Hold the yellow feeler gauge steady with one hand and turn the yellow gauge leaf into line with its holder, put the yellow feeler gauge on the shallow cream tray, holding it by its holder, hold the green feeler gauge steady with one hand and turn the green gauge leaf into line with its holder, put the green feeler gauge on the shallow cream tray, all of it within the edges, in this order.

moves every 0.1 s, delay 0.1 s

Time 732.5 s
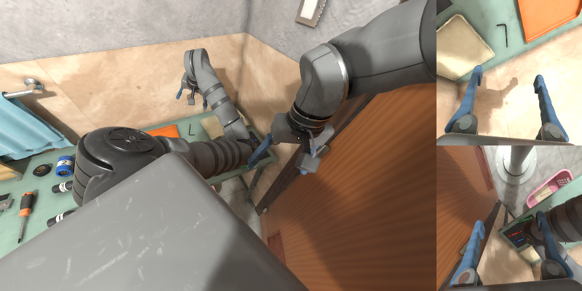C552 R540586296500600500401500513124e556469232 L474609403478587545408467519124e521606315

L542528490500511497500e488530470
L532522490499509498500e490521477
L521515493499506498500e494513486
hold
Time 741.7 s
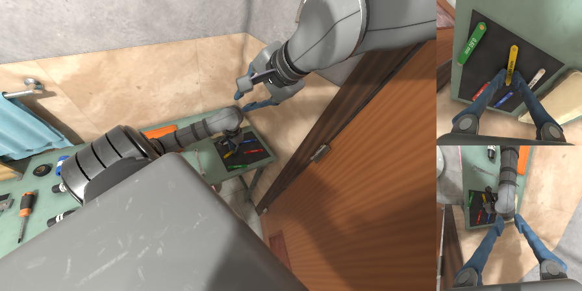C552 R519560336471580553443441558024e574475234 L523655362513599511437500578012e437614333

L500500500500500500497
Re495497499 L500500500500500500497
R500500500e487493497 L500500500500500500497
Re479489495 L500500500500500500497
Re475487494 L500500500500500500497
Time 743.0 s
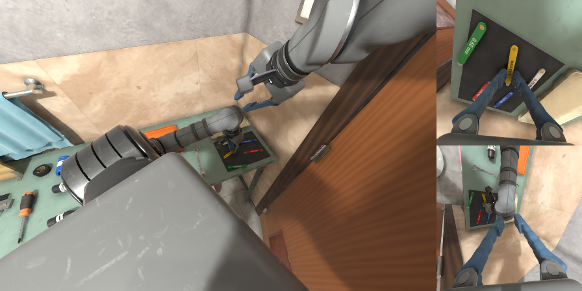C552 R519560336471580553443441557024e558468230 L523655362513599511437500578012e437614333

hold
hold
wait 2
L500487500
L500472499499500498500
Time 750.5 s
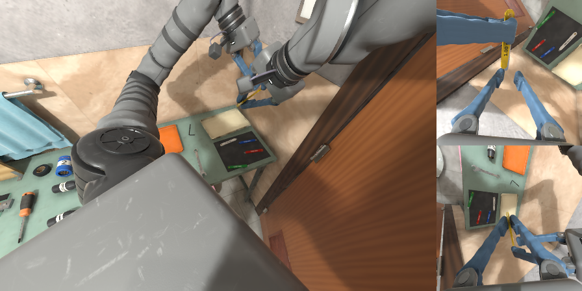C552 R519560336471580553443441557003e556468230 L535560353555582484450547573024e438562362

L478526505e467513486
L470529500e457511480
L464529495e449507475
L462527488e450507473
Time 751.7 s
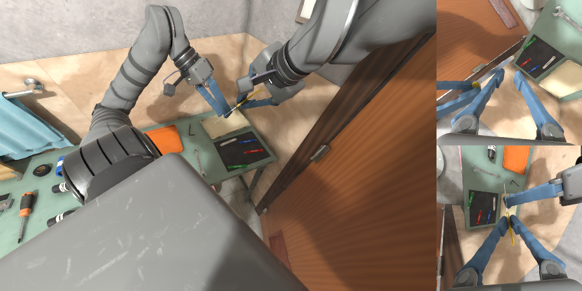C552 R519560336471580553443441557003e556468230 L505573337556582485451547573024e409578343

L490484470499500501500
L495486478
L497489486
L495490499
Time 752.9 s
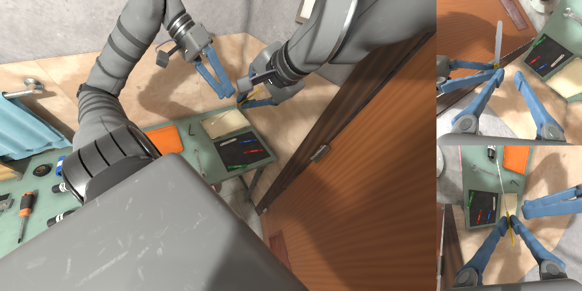C552 R519560336472580553443441557003e555468230 L510557342560575474456559568024e408563347

L543487513480503482500e515510509
L541497503485502486500e515514507
L536507493490501490500
L528512488
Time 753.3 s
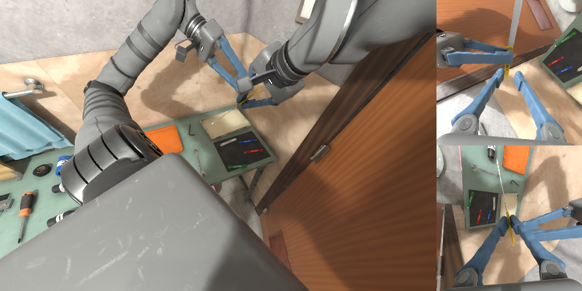C552 R519560336472580553443441558003e555468230 L523554345570557458470578555024e412564350

L520513487
L512509491
hold
hold
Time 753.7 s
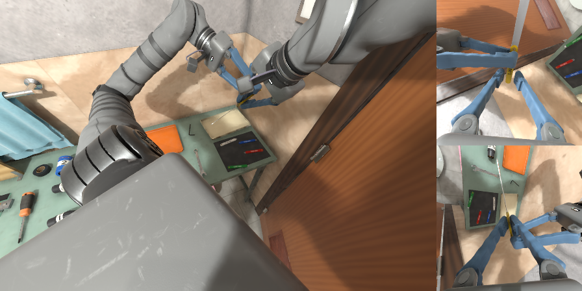C552 R519560336471580553443441557003e556468230 L528557342571555457471579554024e414567351

hold
hold
L500500500500500500485
hold
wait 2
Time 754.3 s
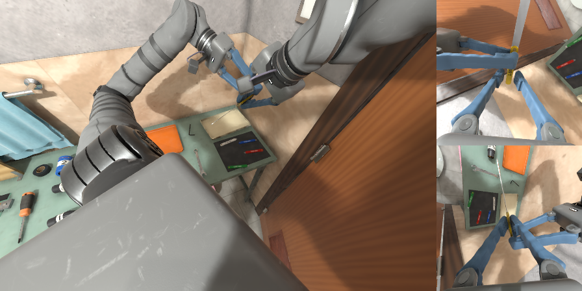C552 R519560336471580553443441557003e556468230 L529558342572555457471579554024e415568351

hold
hold
L500500500500500500496
L500500500500500500504
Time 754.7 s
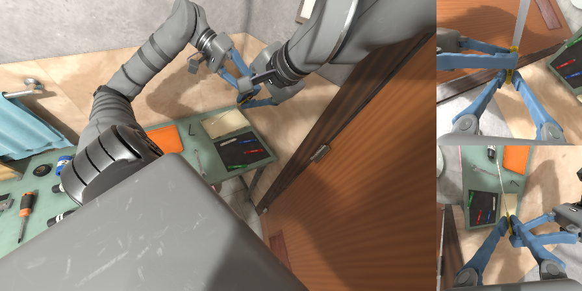C552 R519560336471580553443441557003e556468230 L529558342572555457471579554013e415568351

hold
hold
R500500500500500500518
hold
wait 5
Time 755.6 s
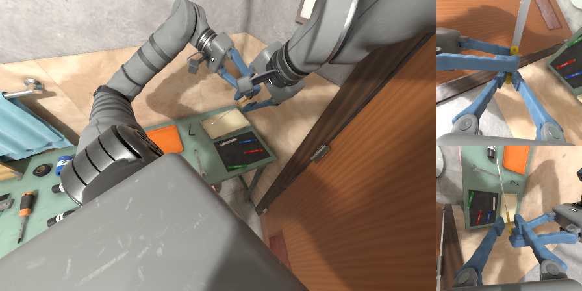C552 R519560336471580553443441557024e556468230 L529558342572555457471579554013e415568351

hold
L496511507
L493523516
L493539528504501503500
L496549537508502507500e505510500
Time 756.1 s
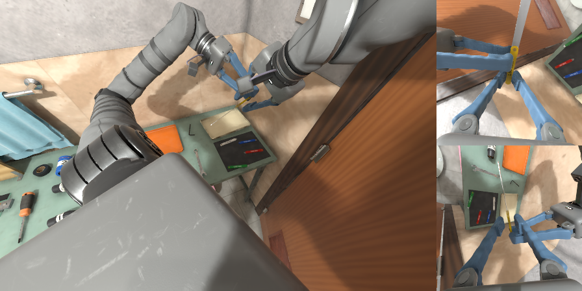C552 R519560336471580553443441557024e556468230 L527563345572555457472579554013e414572350

L500556543512502510500e510503506
L502559547515502512500e516502509
L503561549516502513500e521506510
L504561550516502513500e525511511
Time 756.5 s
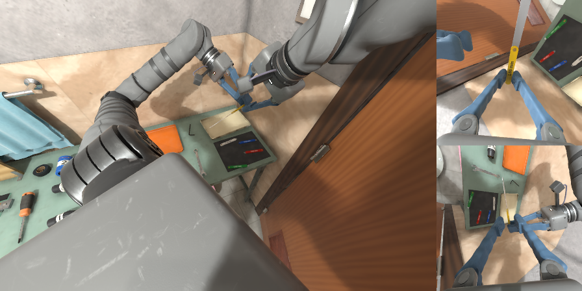C552 R519560336471580553443441557024e556468230 L528578357565566462467570563013e417573351

L505561551516502514500e529515510
L505561551517502514500e531518509
L505561551517502514500e532520507
L505561550517502513500e533522505
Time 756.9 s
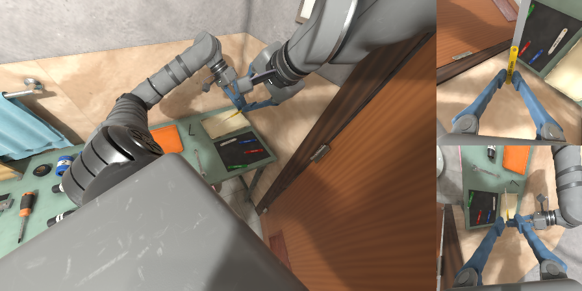C552 R519560336472580553443441557024e556468230 L529597372554579472460554575013e425577354

L504561551517502513500e534523504
L504561550517503513500e535524502
L504560551517503513500e537525500
L505560551517502513500
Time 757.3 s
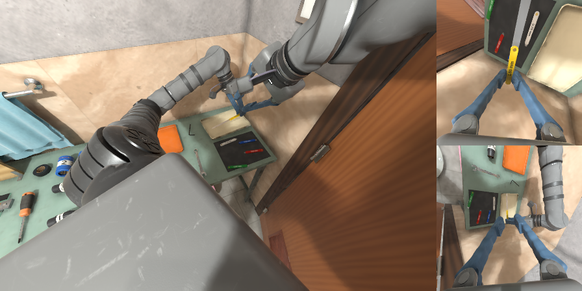C552 R519560336472580553443441557024e556468230 L531618390541590486457532584013e438586355

L505560551517502513500
L505560550517502513500
L504558547517502512500
L503556541515502511500
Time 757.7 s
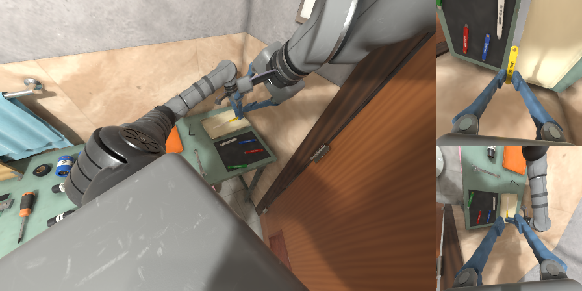C552 R519560336472580553443441557024e556468230 L533636405529596500457513589013e450593354

L502551529511501508500
L502545517
L501535508504500502500
L501524503
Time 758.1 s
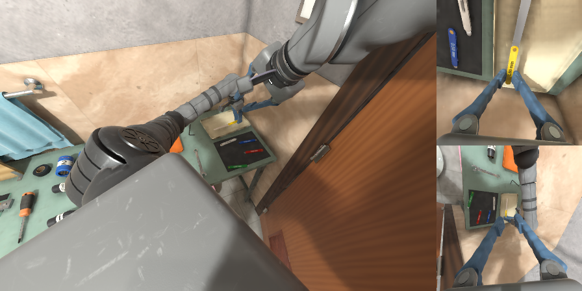C552 R519560336471580553443441557024e555468230 L533649412522597508458502591013e456596353

L500513502
hold
L500503500
hold
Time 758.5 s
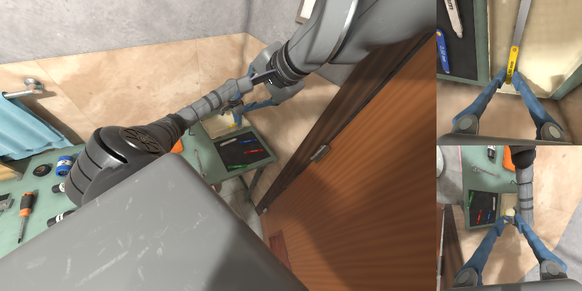C552 R519560336471580553443441557024e556468230 L533654413522597510457501590013e457599351

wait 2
L500499500500500500510
L500499500500500500506
hold
L500500500
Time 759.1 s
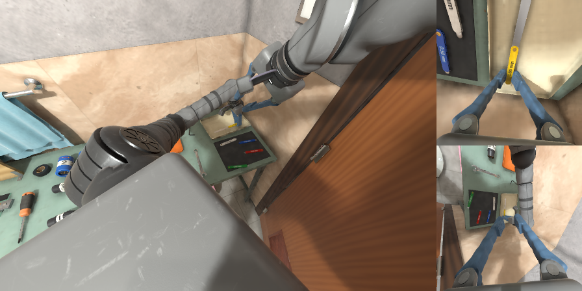C552 R519560336471580553443441557024e556468230 L534654413522597510457501590014e456599351

hold
hold
hold
hold
L499490500
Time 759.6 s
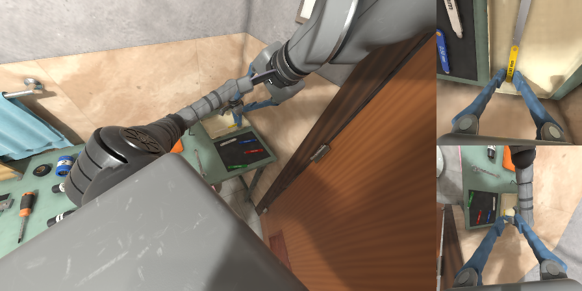C552 R519560336471580553443441557024e556468230 L534654413522597510457501590019e456599351

L499480498
L499470489500501500500
L499468476500503501500e485495502
L498477458500506501500e478499497
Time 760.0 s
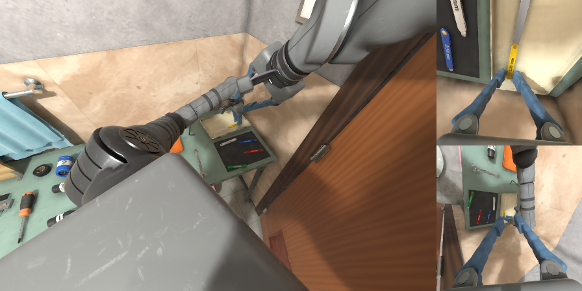C552 R519560336471580553443441557024e556468230 L533650412523597510457500590019e455597352

L498488442499508502500e473504493
L498498431499510502500
L498503426498510502500
L498506424498511502500
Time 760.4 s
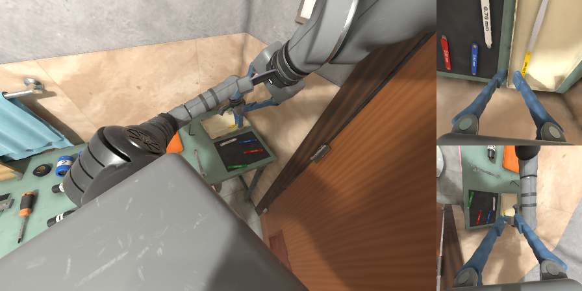C552 R519560336471580553443441557024e556468230 L533644394522597509465499594019e445598350

L498506423498511502500
L498506422498511503500e482504491
L498506422498511503500e487505492
L498506422498511503500e491507492
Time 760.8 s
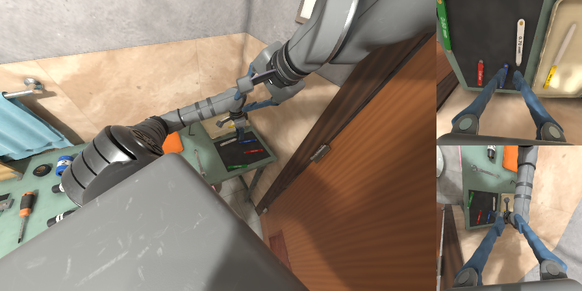C552 R519560336471580553443441557024e556468230 L532645371520598506476499597019e439599347

L497506423498511502500e494507492
L498506427498510502500
L498505434498509502500
L499504450498507502500
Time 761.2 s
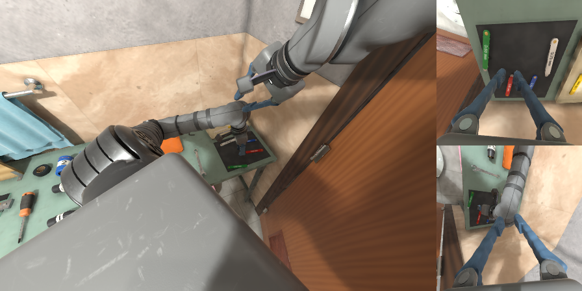C552 R519560336471580553443441557024e556468230 L531647348519598503486499599019e437601345

L499503466
L499502481499503501500
hold
hold
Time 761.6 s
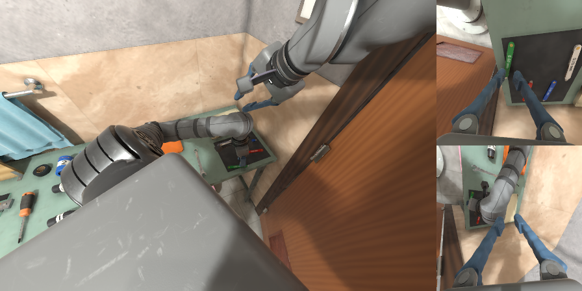C552 R519560336471580553443441557024e556468230 L530648338517598502491500600019e438602345

L500500498
hold
hold
hold
L502507500500500500504
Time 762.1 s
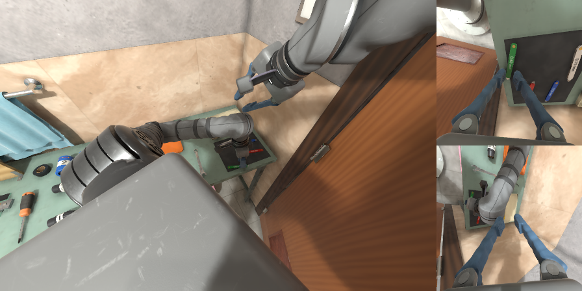C552 R519560336471580553443441557024e556468230 L530648337517599501492500600019e438602345

L503513500
L503517500
L502516500e500512490
L501514500
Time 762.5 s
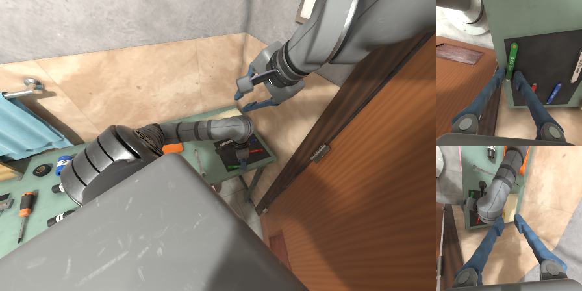C552 R519560336471580553443441557024e556468230 L531652337517599501492500600023e438605343

L501512500
hold
hold
hold
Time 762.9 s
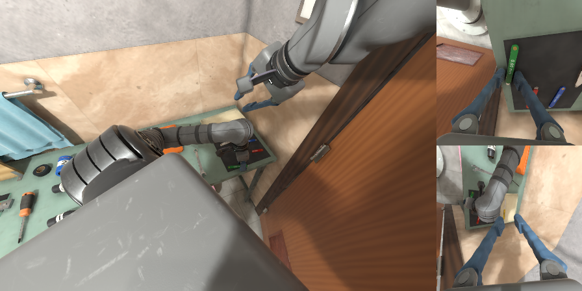C552 R519560336471580553443441557024e556468230 L531655337517599501492500600023e438607341

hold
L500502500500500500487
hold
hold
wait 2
